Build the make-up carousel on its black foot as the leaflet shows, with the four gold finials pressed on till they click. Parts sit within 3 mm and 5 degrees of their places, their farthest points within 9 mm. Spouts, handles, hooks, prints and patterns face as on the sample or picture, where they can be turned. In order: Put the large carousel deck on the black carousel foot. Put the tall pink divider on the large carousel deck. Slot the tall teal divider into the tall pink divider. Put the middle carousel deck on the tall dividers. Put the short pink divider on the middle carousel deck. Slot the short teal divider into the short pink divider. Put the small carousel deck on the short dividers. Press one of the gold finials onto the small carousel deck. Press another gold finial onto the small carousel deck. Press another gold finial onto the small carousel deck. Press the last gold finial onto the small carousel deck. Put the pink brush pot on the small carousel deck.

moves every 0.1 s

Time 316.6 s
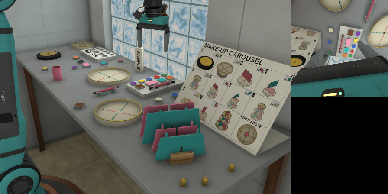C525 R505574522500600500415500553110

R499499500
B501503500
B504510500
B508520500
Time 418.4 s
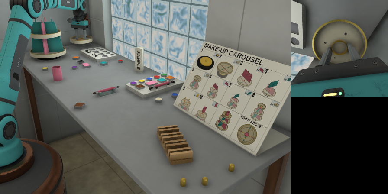C525 R385614724500600500407500537050

R479429467
R475426460500501500500
R473426457500503500500
R472428455500507500500
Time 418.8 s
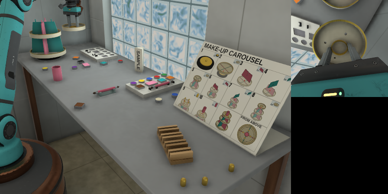C525 R376587711500600500408500538050

R470430454500511500500
R467433452500515500500
R464439449500519500500
R459451444500521500500
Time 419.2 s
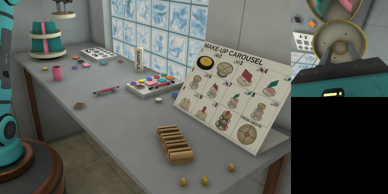C525 R367567697501600500414500552050

R454465438500521500500
R451481436500518500500
R453495438500514500500
R462506451500510501500
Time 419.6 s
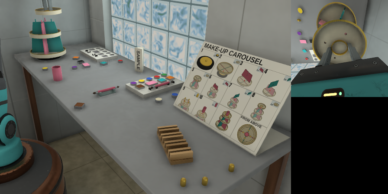C525 R349559673501600500429500571050

R474513467499506501500
R487511483
hold
R499500497500501500500
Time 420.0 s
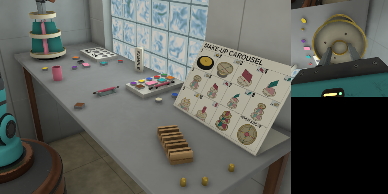C525 R344563667500600499432501573050

hold
hold
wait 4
R500499498
R500502499501499500500
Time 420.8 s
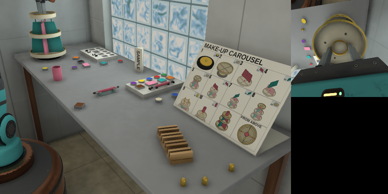C525 R344563667500600500433501574050

R500504499
R500505499
R500504499
R500504498500500501500
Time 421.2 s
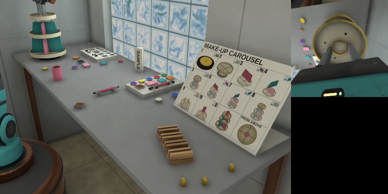C525 R344565667500600500432500573050

R501504498
R501505498
R501505499
R500506499
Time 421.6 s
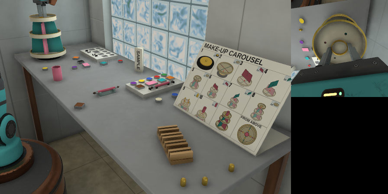C525 R344568667500600500432500573050

R500506499
R500505499
R500504499
R500503499
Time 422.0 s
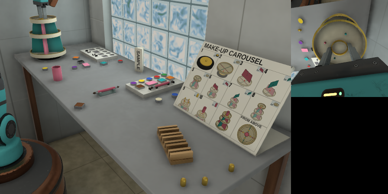C525 R344570667500600500432500573050

R500504498
R500503498
R500503499
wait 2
R500500499
R500498499501500500511
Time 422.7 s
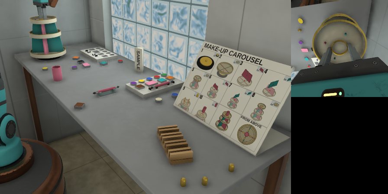C525 R344570667500600500432500573050

hold
hold
R501497498500500500500
R501496498
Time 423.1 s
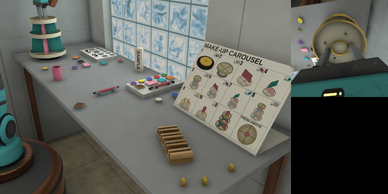C525 R344570667500600500432500573061

R500488498
R501478497
R504471488500501500500
R510471475500503500500
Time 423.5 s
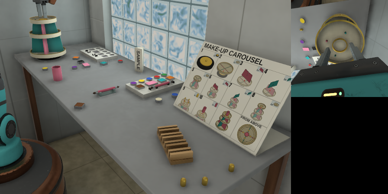C525 R345565667500600500432500573061

R518478454500505500500
R525486436500507500470
R529502427500508500500
R530518426500509500500
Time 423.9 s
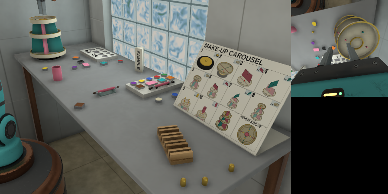C525 R352560649500600500437500578034

R528538433500509500500
R527552439500508500500
R525562446500507500500
R525566451500506499500
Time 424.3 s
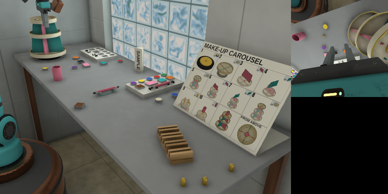C525 R362575628499600501445499584031

R525569455500505499500
R524570457500505499500
R523569460500504500500
R520565464500504500500
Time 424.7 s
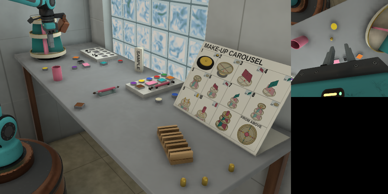C525 R369596615499600501450499587031

R516553473
R510540482500502499500
R505523491
hold
